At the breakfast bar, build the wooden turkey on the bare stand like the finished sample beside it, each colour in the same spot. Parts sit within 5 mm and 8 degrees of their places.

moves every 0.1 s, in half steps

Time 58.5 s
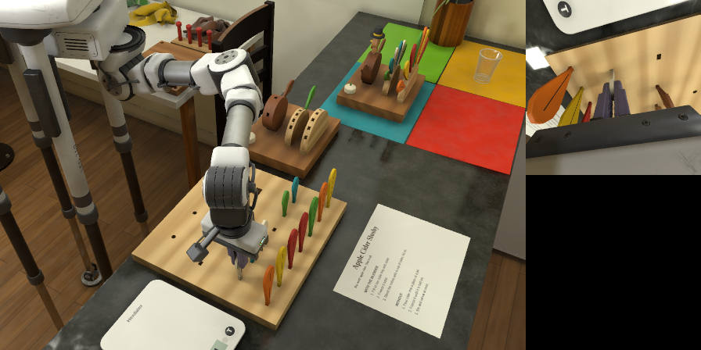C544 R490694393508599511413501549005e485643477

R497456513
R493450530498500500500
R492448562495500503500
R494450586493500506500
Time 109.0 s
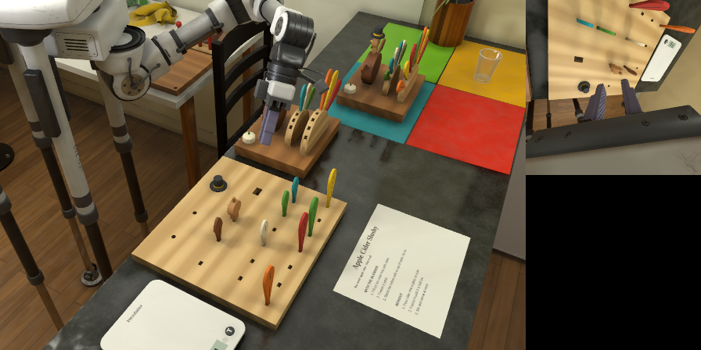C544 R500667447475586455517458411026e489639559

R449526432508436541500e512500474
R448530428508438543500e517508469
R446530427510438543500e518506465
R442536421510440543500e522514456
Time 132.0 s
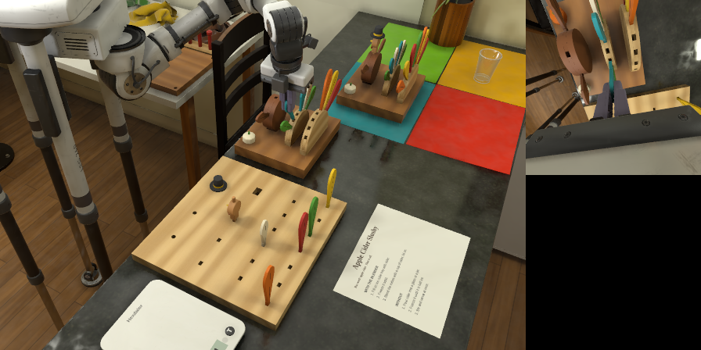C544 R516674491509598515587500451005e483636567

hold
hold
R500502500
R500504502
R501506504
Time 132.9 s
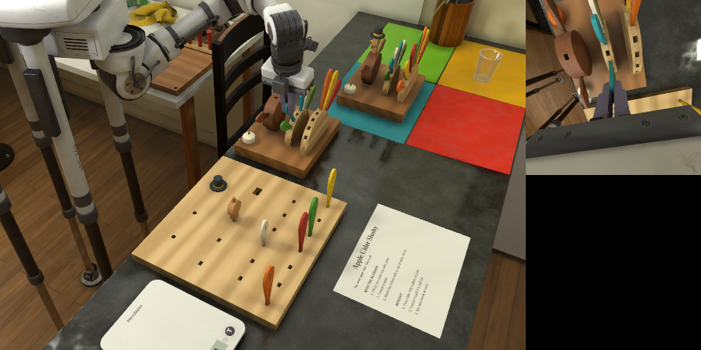C544 R517677492509598515587500451005e483637568

R501510506
R501510504
R503510503
R503510503
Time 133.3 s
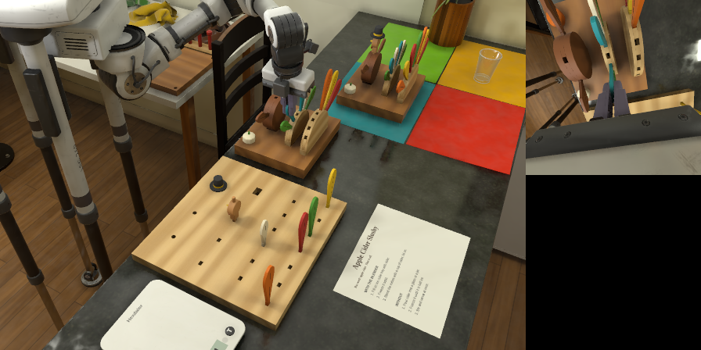C544 R517679493509598515587500451005e483638569

R503510505
R501510506
R501510504
R501506504
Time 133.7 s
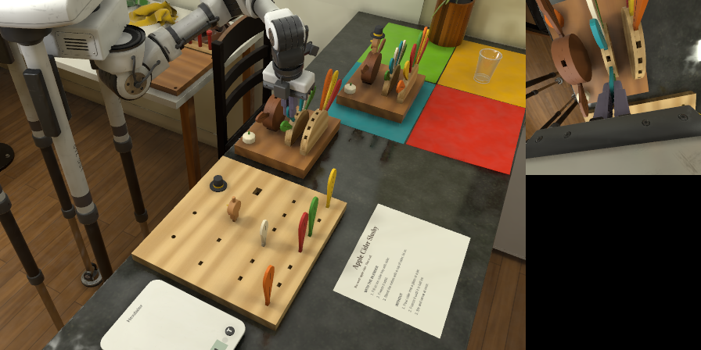C544 R518681494509598515587499451005e483639570

R500504502
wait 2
R500502500500498500517
hold
R500502500500500500500
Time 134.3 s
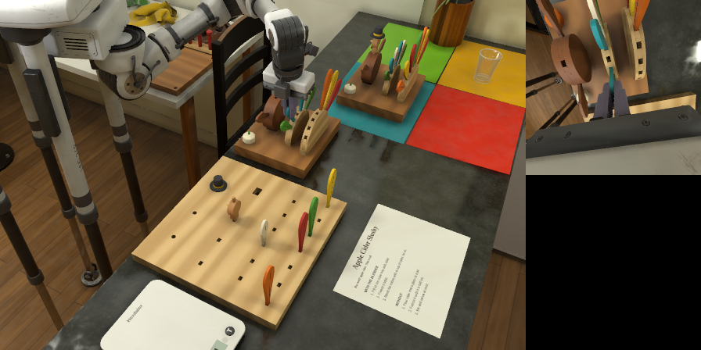C544 R518681494509598515587499451010e483639570

hold
hold
hold
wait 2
R495490489
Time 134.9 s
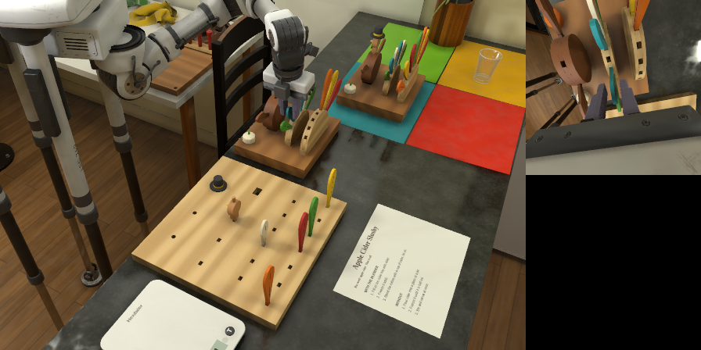C544 R518681494509598515587499451022e483639570

R490482474
R481478445498500500500e519488459
R472482418497500503504e529488440
R472488398493500504500e534490428
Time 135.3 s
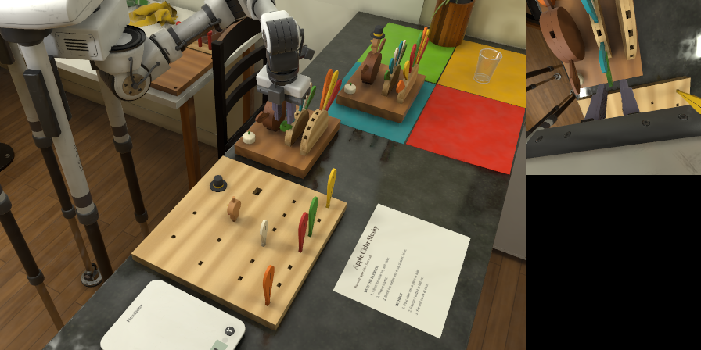C544 R513677481508599513587499451022e486637562

R474494391489500507500e533494424
R478498390487500507500e531502425
R480500390485500508500e529506423
R483502387485500508500e527510424
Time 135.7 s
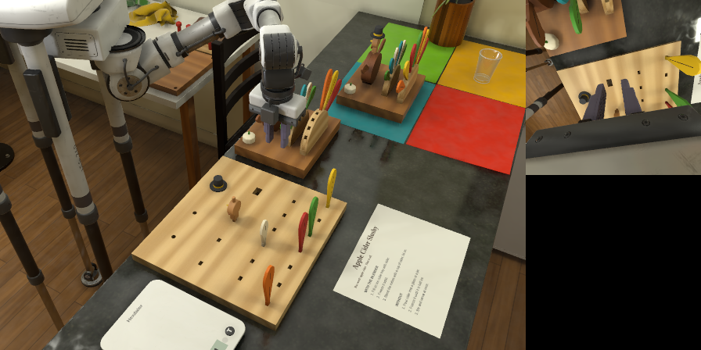C544 R508676458503600504587500451026e493637546

R485506386485500508500e524512420
R485508386487500507500e519512417
R486510390489500505500e515514416
R486514390491500504500
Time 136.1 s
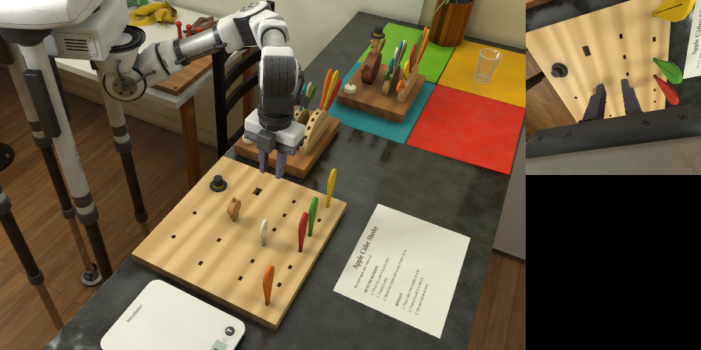C544 R505678435498600496587500451026e497639527

R487518394
R487524402
R487530419
R489530447
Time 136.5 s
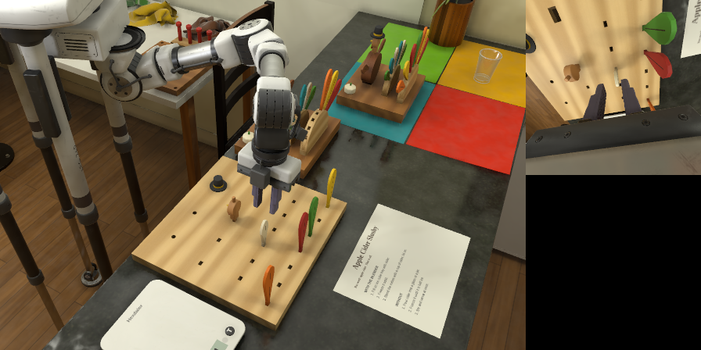C544 R502683416497600494587500451026e497641509

R496524474498500499500
R500514492
hold
hold
hold
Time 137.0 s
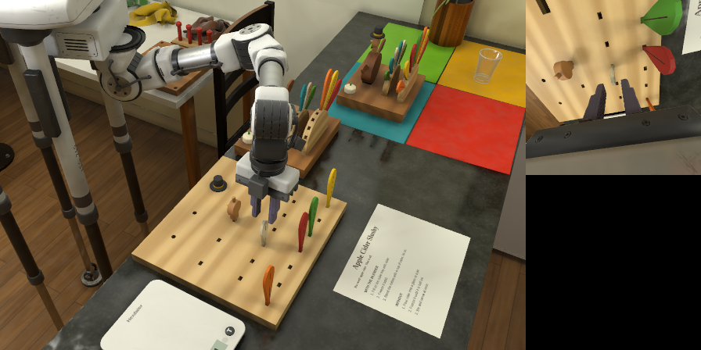C544 R501686414497600494587499451026e497643506

R500512500
R500526500500498500500
R500538502
R499544502
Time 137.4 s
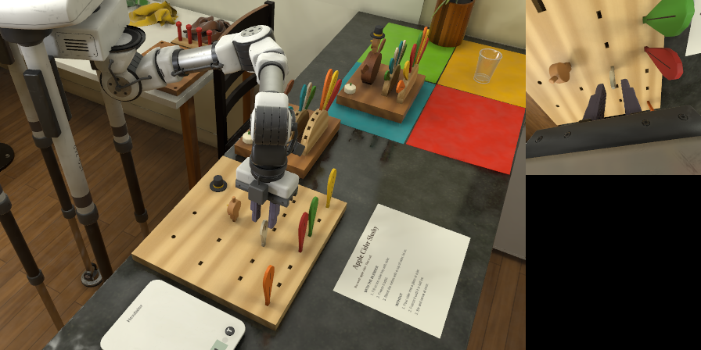C544 R502690414497600494588499452026e498645507

R498538500
R500528500
R500514500
hold
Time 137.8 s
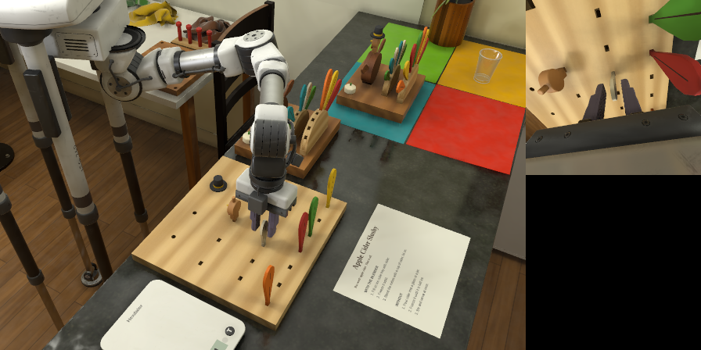C544 R501696414497600494588499452026e499647507

hold
R500500500500500500474
hold
hold
hold
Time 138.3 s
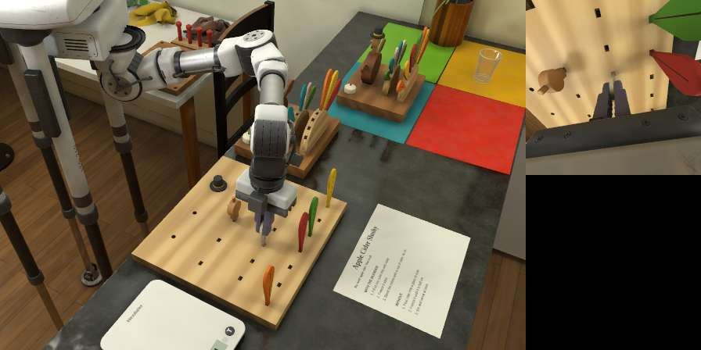C544 R501696414497600493588499452005e499647507

hold
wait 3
R500486500
R500470502
R499456515
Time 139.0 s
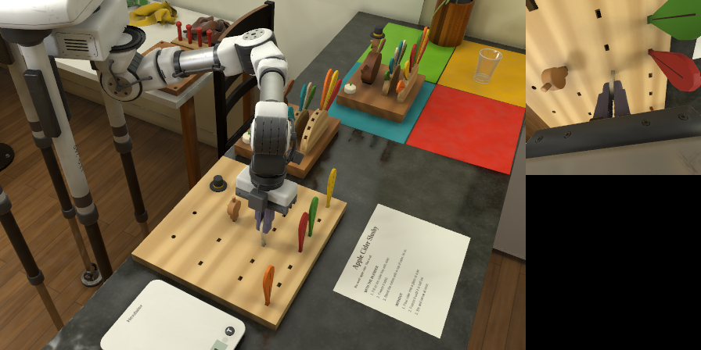C544 R501694414497600494588499452005e498646507

R499450531
R508448560e500482553
R522452585502500500500
R538458598504500499500
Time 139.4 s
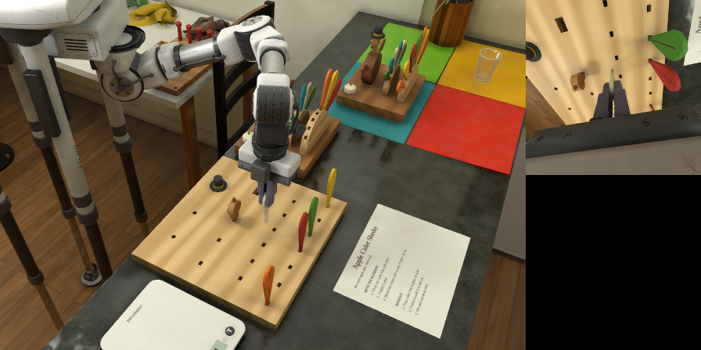C544 R503683425498600494588499452005e498642518

R548460598508500498500
R553460594509500496500
R555462592509500496500
R557462591509500496500
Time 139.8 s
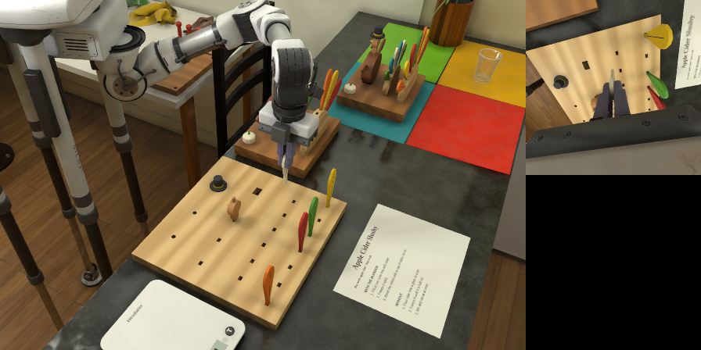C544 R514675445500600499588499452005e496637532

R557464593509500496500e486490553
R552466597509500496500
R544468600509500496500
R533472605507500496500
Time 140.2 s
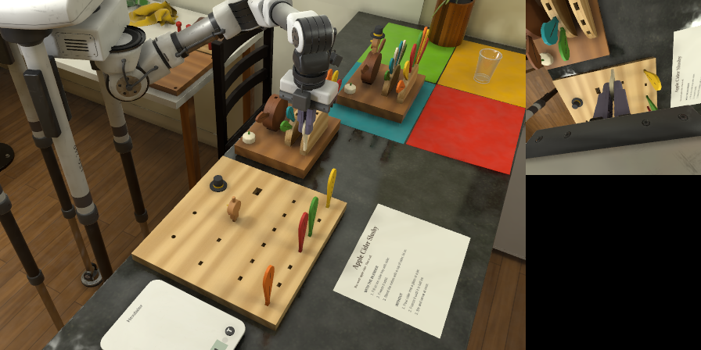C544 R525668465503600505588500452005e492635544

R520478610507500496500
R504488612505500497500
R487498608e463508587
R472512597502500500500e463518585
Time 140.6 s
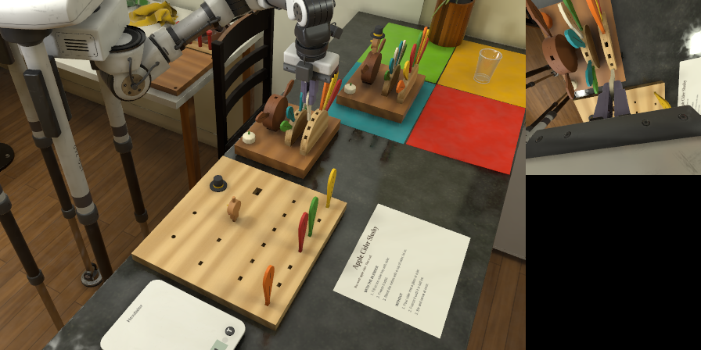C544 R527665488506599508587499452005e485634561

R466522580e463520577
R471526552
R484522526
R494516510
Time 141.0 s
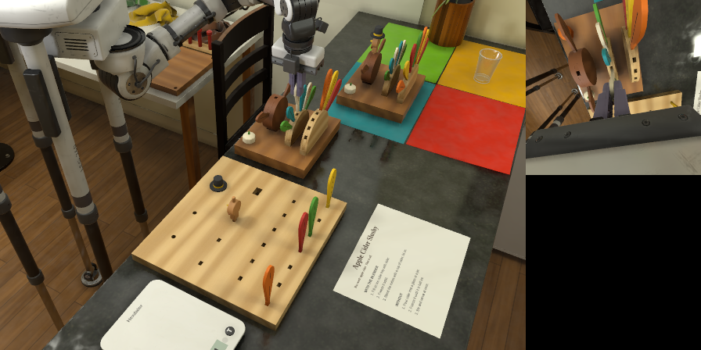C544 R521670500506599509587499451005e480638573

hold
hold
hold
hold
R500502500
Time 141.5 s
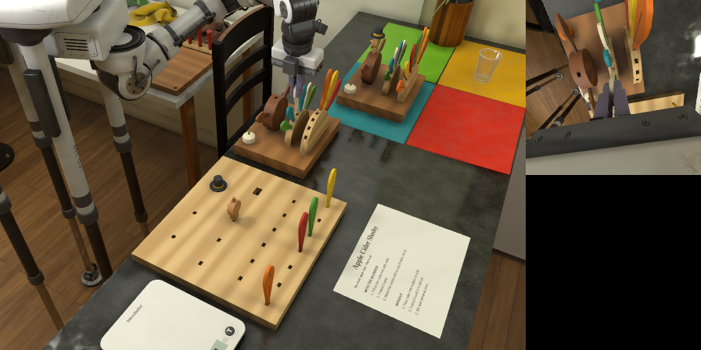C544 R521671501506599509587500452005e479638573

R500506500
R500510502
R500510502
R500510502
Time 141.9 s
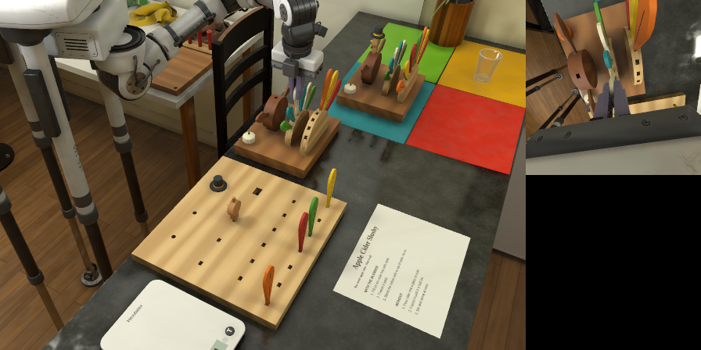C544 R521673501506599509587500452005e479639574

R500510500
R500510500
R500510502
R500510502
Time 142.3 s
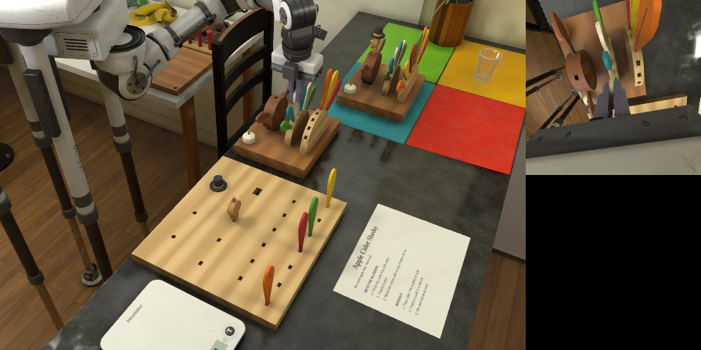C544 R522675501506599509587499452005e479640574

R500512502
R500512502
R500510502
R500510502
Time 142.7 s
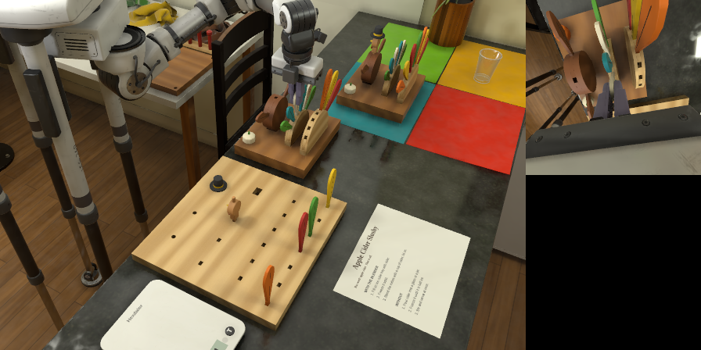C544 R522677502506599509587499452005e479641575

R500508502
hold
hold
R500500500
hold
R500500500500500500517
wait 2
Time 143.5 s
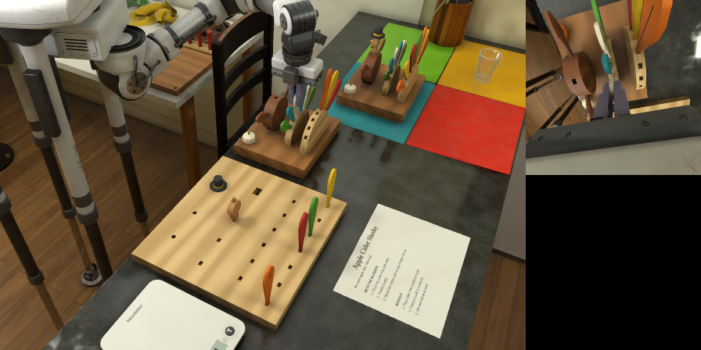C544 R522678502506599509587499452005e479641575

hold
hold
hold
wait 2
R496486493
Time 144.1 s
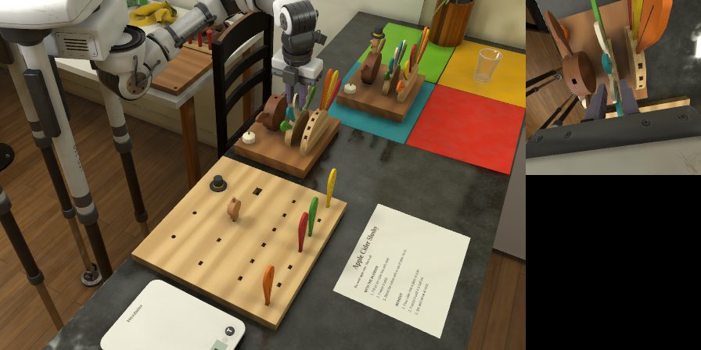C544 R522678502506599509587499452022e479641575

R491474480
R482464449
R473464420500500500504
R472470400497500503500e535478430
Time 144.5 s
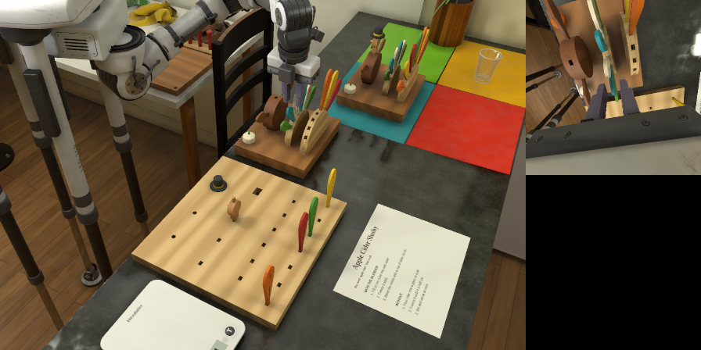C544 R518671492506599509587499452022e482636568

R475478393491500506500e538490427
R478486388482500510500e538504434
R479490386473500515500
R484494389467500516500
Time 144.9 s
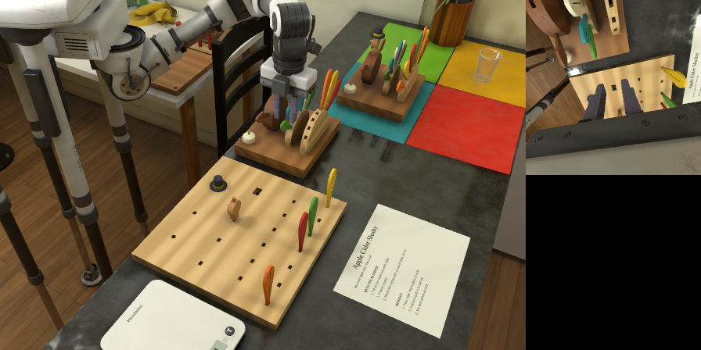C544 R513668469499600497587500451026e490636554

R488494396465500517500
R491496401465502518500
R492498403463500519500
R493500401463500519500e528552463
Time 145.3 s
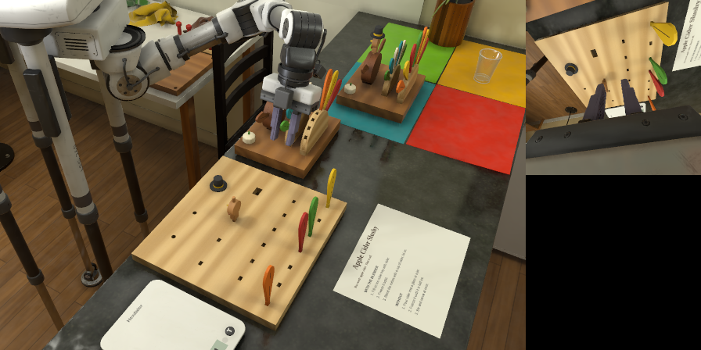C544 R510667448485595473587500451026e495643545

R492502397465500517500e528554454
R493502391467500516500
R493504384471500515500
R493506384480500511500
